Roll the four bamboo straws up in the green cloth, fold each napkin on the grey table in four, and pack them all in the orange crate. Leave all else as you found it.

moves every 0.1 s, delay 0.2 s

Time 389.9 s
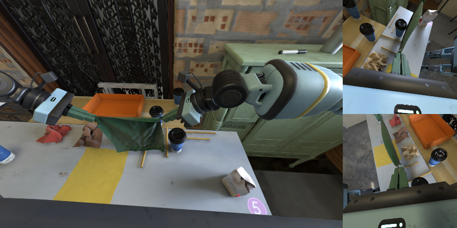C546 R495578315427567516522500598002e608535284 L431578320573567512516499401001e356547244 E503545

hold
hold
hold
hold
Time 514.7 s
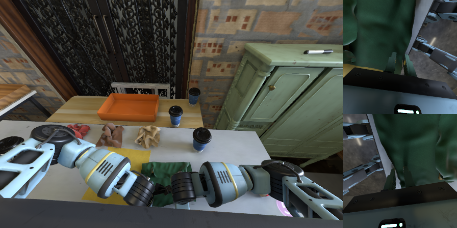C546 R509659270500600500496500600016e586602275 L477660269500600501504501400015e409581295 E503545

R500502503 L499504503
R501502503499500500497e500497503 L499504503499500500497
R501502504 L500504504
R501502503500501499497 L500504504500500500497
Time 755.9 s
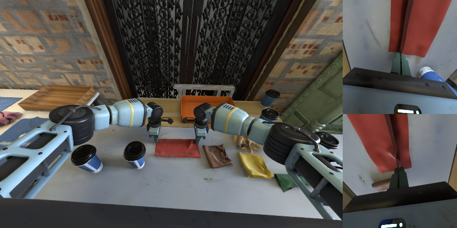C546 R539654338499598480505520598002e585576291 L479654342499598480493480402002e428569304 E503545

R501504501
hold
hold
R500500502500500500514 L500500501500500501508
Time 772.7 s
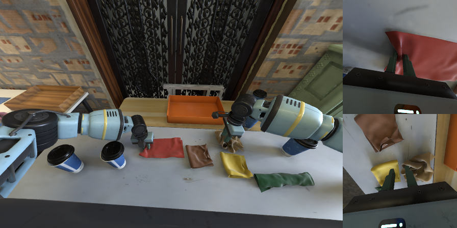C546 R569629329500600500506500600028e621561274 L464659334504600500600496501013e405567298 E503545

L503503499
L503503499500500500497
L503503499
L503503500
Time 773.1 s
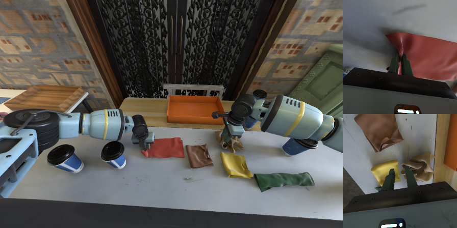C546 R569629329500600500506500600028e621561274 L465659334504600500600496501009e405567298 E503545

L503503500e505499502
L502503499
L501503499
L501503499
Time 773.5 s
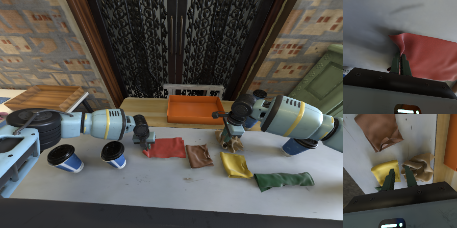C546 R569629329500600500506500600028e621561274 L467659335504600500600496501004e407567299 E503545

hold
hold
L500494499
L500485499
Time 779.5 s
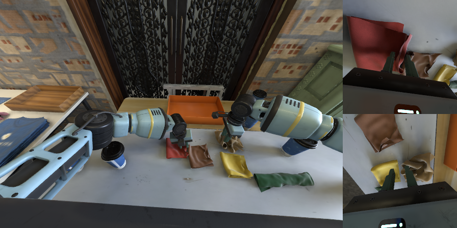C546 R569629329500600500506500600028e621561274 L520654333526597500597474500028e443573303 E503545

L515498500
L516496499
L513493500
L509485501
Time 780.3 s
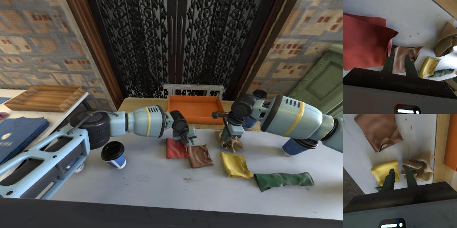C546 R569629329500600500506500600028e621561274 L527645333537593500593463501028e440573303 E503545

L467467491499500513500e486468505
L479480495499500509500
L492493498
hold
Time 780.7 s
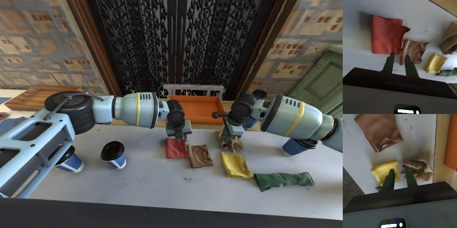C546 R569629329500600500506500600028e621561274 L516632330521598501598479501028e433558306 E503545

hold
hold
B500497500
B500491500
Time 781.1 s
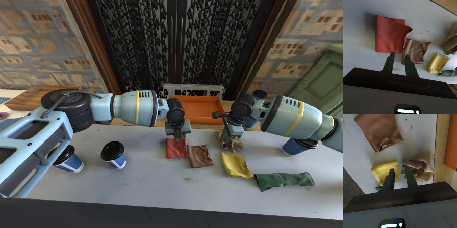C546 R569629329500600500506500600028e621561274 L513630329518598500598482501028e433556306 E503545

B499485500
B499479500
B499474500
B498470500
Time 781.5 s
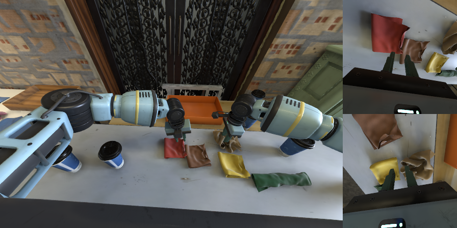C546 R569629329500600500506500600028e620561274 L514630329518598500598482501028e432556306 E503545

B498467500
B498465500
B499465500
B499466500
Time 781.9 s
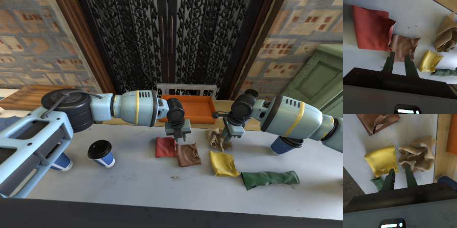C546 R569629329500600500506500600028e619561274 L514630329518598500598482501028e431556306 E503545

B498468500
B498470500
B499474500
B499479501
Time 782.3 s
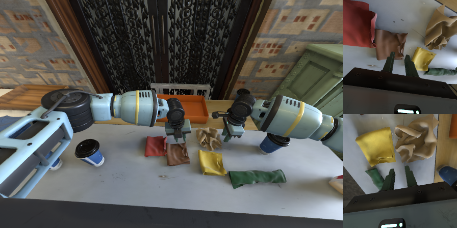C546 R569629329500600500506500600028e621561273 L513630329518598500598482501028e432556306 E503545

B499485501
B500491500
hold
hold
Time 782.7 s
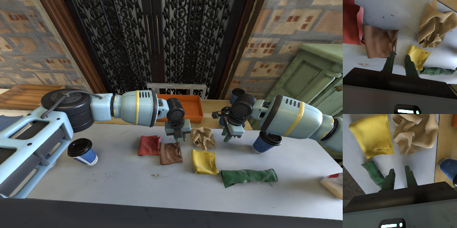C546 R568629329500600500506500600028e620561274 L513630329518598500598482501028e432556306 E503545

hold
hold
hold
R500502501500507500500 L492498500501507502500
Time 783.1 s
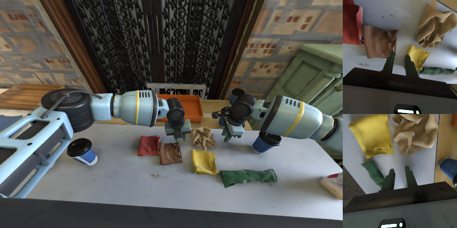C546 R569629329500600500506500600028e621561274 L514630329518598500598482501028e433556306 E503545

R499504501500514500500 L483495500501515503506
R498505501500516500500 L480494501501518504500
R498505502500516500500 L480494500502518504500
R499505502500516500500 L481494500502518504500
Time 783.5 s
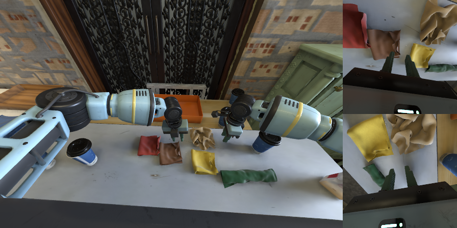C546 R568630329500600500519500598028e621562274 L509629329515599499598485487034e430555306 E503545

R499505501500516500500 L480494500501518504506
R499505501500516500500 L480494500501517504500
R498504502500516500500 L480494500501517504500e490490499
R498504502500516500500 L480495501501518504500
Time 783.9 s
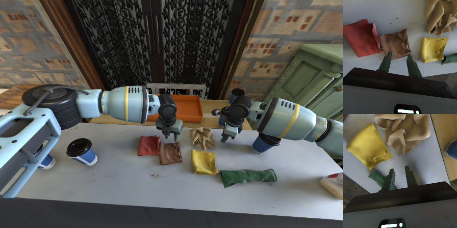C546 R568632330500600500542500591028e620563274 L500626329509600498592491461040e425553306 E503545

R499505501500516500500 L481495501502518504505
R500505501500517500500 L481494501502517504500
R499505502501516500500e499500501 L481493500501517504500
R499506501500515500500 L482493500501517501500
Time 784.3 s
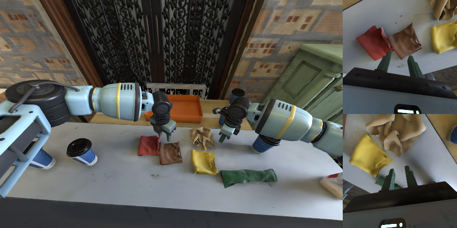C546 R567634330500600500563500578028e619565275 L492624330503600500578497438045e421549305 E503545

R499507501500514501500 L484493500501516498500
R498508501500513501500 L485492499502516497500
R498509501500513501500 L486492499502516497500
R498508501499514501500 L486492500501515497500
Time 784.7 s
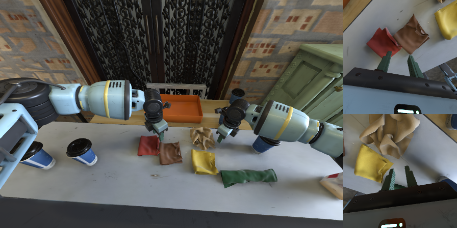C546 R567637331499600500579501562028e618566275 L484621330503600501560499420045e414547303 E503545

R499508501499514501500 L485492500501515497500e483494493
R499508501500513501500 L485492499501516497500
R499509501500513501500 L486492499501516497500
R498509501500513501500 L486492499501515497500
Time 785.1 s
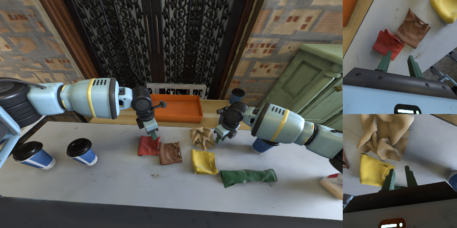C546 R566640331498600499590502544028e617569275 L478617330508600502540499408045e405545300 E503545

R498508501500513501500 L485492499501515497500
R499508501500514501500 L485492499501516497500
R499508501499514501500 L485492499501516497500
R499508501499513501500 L485492499501515497500
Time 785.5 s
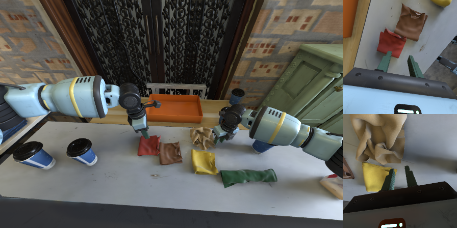C546 R565644332496600500596504528028e617571275 L472614329512599502520499402045e397545296 E503545

R498508501500512501500 L486492499501514497500
R499505500500508500500 L492495499501509498500
hold
hold
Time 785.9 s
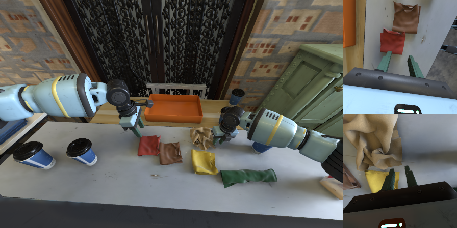C546 R565647332495600500600505507028e616574275 L466610329518598500495501400045e390545292 E503545

L500501501500500501500
hold
R499502500500499500500 L500500500
R498512500500496500500
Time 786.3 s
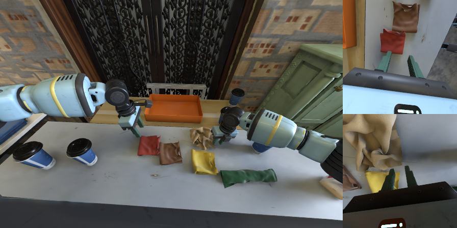C546 R565648332495600500600505506028e615574275 L465610329517599500494501400045e389545292 E503545

R498522500501493500500e494506502
R499523500
R499518501500498500500
R499516500
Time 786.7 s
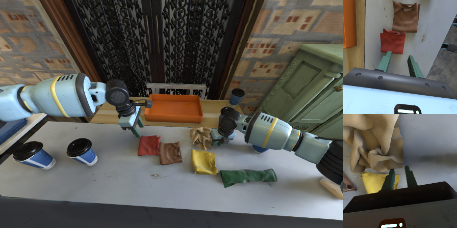C546 R564654332495600500599505512028e614576275 L465610329517599500494501400045e389545292 E503545

R500514500
R500509500
hold
hold
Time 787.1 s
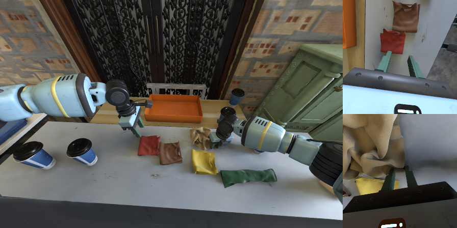C546 R564660332495600500599505513028e612579276 L465610329517599500494501400045e389545292 E503545

hold
R500503500
R500504500
hold
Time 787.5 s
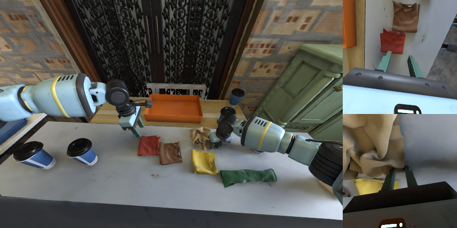C546 R564660333495600500599505513028e612579276 L465610329517599500494501400045e389545292 E503545

hold
R499504500500500501503
R498504500500500501494
R498504500
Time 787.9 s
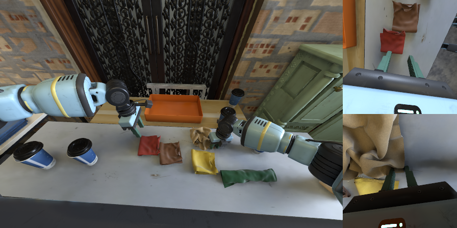C546 R564660333495600500599505513027e612579276 L465610329517599500494501400045e389545292 E503545

R494504499500500501493
R493504499
R493504498500499501493
R494504498
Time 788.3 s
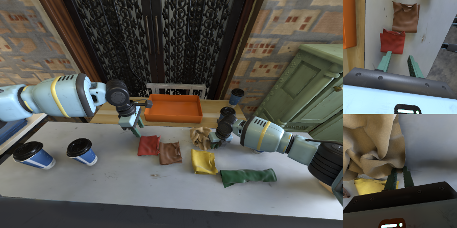C546 R564660333496600500599504512018e611579276 L465610329517599500494501400045e389545292 E503545

R497504499500500501497
R498504499
R498504499500500500497
R497504498
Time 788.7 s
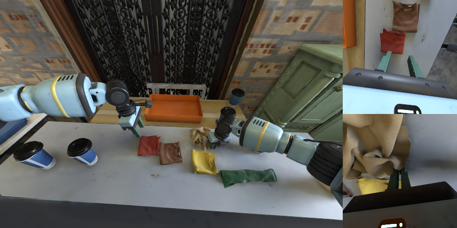C546 R562660333495600500599505513007e611579276 L465610329517599500494501400045e389545292 E503545

R497504498
R498504498
R498504498
hold
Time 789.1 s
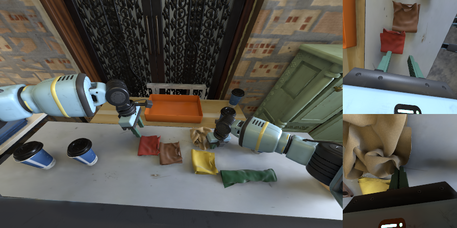C546 R561660333495600501599505513002e611580276 L465610329517599500494501400045e389545292 E503545

R499504499
hold
hold
R500487503
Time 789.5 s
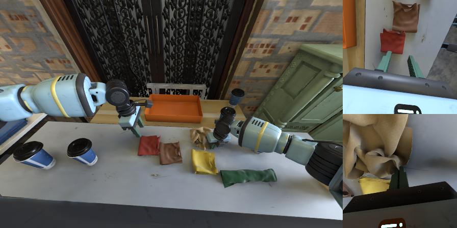C546 R560660332495600501599505513002e610580276 L465610329517599500494501400045e389545292 E503545

R500470508
R497457513500496499500e501478509
R492455514500492499500e496477513
R490453515500491498500
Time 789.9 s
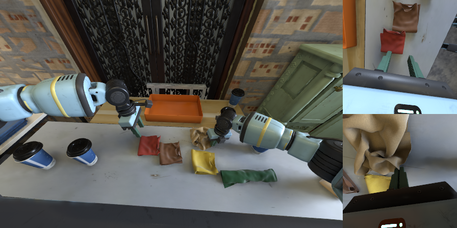C546 R560652335495600500599505514002e611577277 L465610329517599500494501400045e389545292 E503545

R490454515500491498500
R490454515500491498500
R491455514500490498500 L500500500500500499500
R491457510500488498500 L502498501500500494500
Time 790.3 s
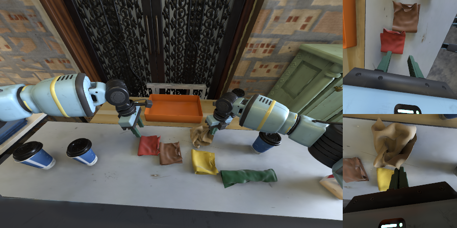C546 R556632341498600500596502527002e608568282 L465610329517599500494501400045e389545292 E503545

R493462505500485499500e494478507 L504496503500500489500
R494464502500484500500 L504495503500500486500
R495463502500484500500 L505495503500500486500
R494464502499484500500 L505496503499500486500
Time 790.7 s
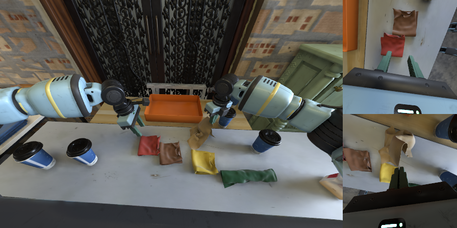C546 R553614345500600501589500545002e605559287 L467609330528596500494502400045e387546290 E503545

R494463502500484500500 L505494504500500486500e489506491
R494464502500484500500 L504494504500500486500
R494463502500484500500 L504494503500500486500
R494463502500484500500e491479504 L504494503500500486500
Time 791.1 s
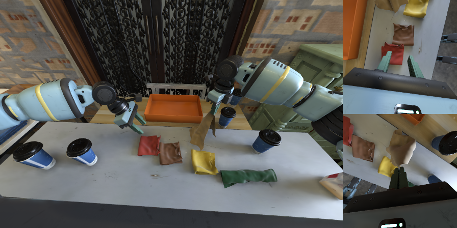C546 R551598345500600500576500565002e603551288 L469606331547588500494503400045e382549286 E503545

R493465502500483500500e491479503 L505494503500500486500
R485470500500483500500 L507495504499499484500
R478477497500482500500 L508497504498499483500
R474479496500482500500 L509497504498499483500
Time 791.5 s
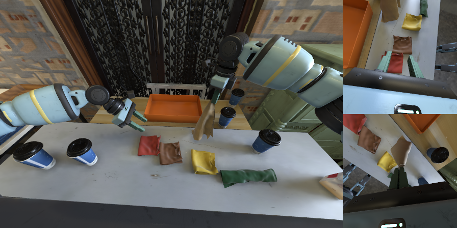C546 R548582347500600500557500582002e599543290 L471604333565576499495504400045e378554282 E503545

R474478496500482500500 L510496504499499482500
R474478495500482500500e481478504 L509496504499499482500
R474479495500481500500e482477502 L508496504498499482500
R474478496500481500500e480482502 L508495504498499482500
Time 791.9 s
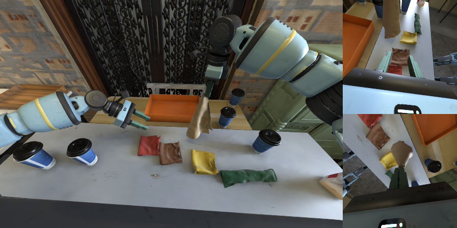C546 R538574345500600500536500593002e592538293 L474602334580559499497502400045e377562279 E503545

R476481496500483500500e479485503 L508496504499499484500
R485487498500490500500e488489500 L505497503499499490500
R495496499e497495499
hold
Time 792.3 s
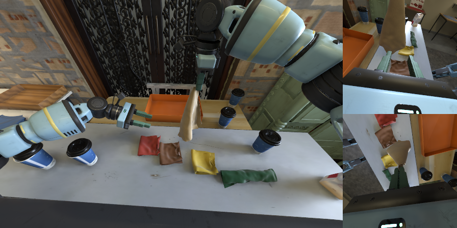C546 R526564343500600500507500600002e583529294 L478600336594535499498500400045e378571277 E503545

R501500500
L500500500
hold
hold
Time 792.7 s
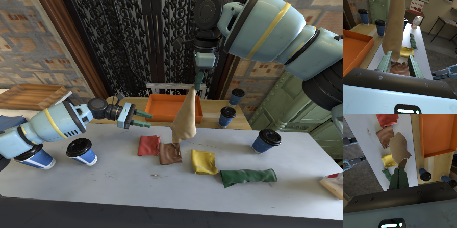C546 R526564343500600500507500600002e582528294 L478600336594534499499500400045e378572277 E503545

hold
hold
hold
R500500500500499500500
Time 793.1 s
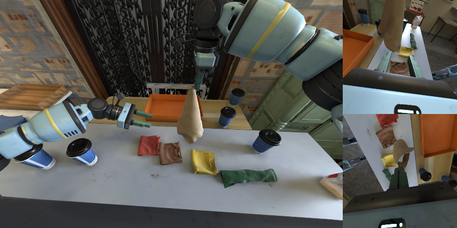C546 R526564343500600500507500600002e582528294 L478600336594534499499500400045e378572277 E503545

hold
hold
hold
hold
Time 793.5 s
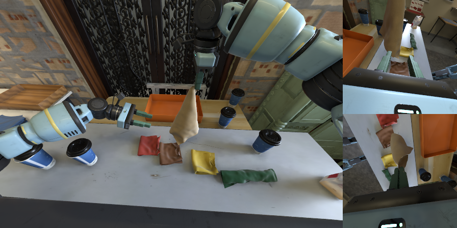C546 R526564343500600500506500600002e582528294 L478600336594534499499500400045e378572277 E503545

hold
hold
hold
hold
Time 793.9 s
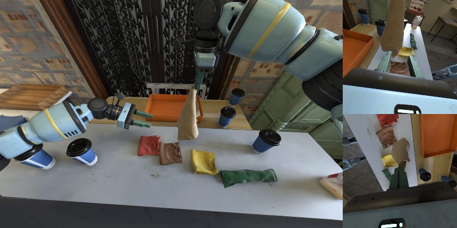C546 R526564343500600500506500600002e582528294 L478600336594534499499500400045e378572277 E503545

hold
hold
hold
hold
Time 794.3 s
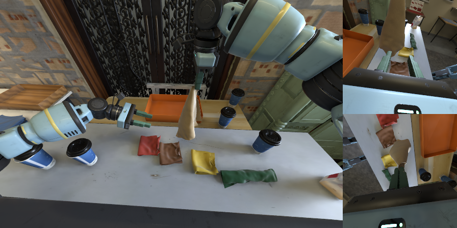C546 R526564343500600500506500600002e582528294 L478600336594534499499500400045e378572277 E503545

hold
hold
hold
hold
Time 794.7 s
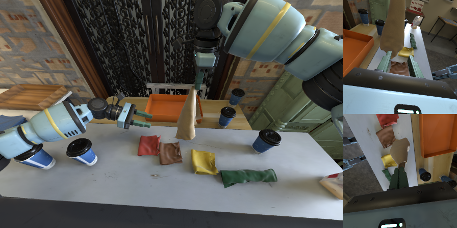C546 R526564343500600500506500600002e582528294 L478600336594534499499500400045e378572277 E503545

hold
hold
hold
hold
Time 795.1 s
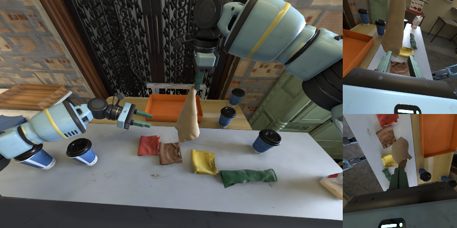C546 R526564343500600500506500600002e582528294 L478600336594534499499500400045e378572277 E503545

hold
hold
hold
hold
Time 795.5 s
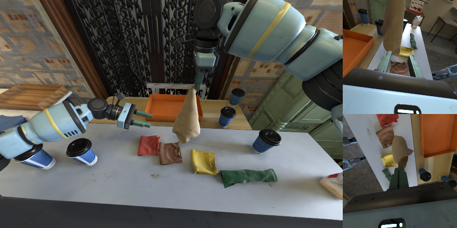C546 R526564343500600500506500600002e582528294 L478600336594534499499500400045e378572277 E503545

hold
hold
hold
hold
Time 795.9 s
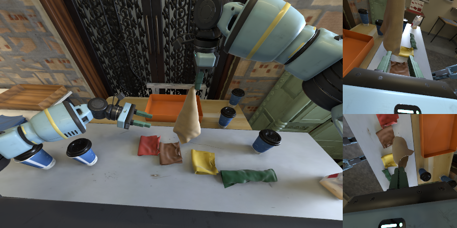C546 R526564343500600500506500600002e582528294 L478600336594534499499500400045e378572277 E503545

hold
hold
hold
hold
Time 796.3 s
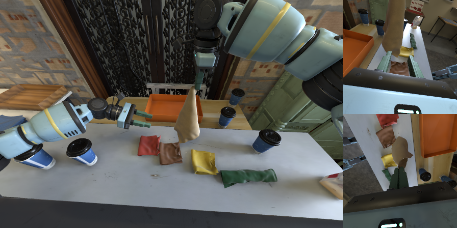C546 R526564343500600500506500600002e582528294 L478600336594534499499500400045e378572277 E503545

hold
hold
hold
hold
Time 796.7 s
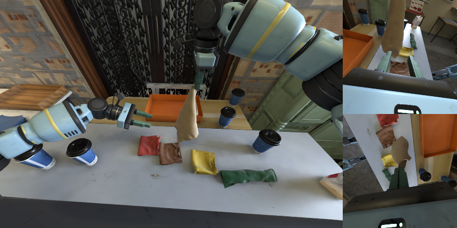C546 R526564343500600500506500600002e582528294 L478600336594534499499500400045e378572277 E503545

hold
hold
hold
hold
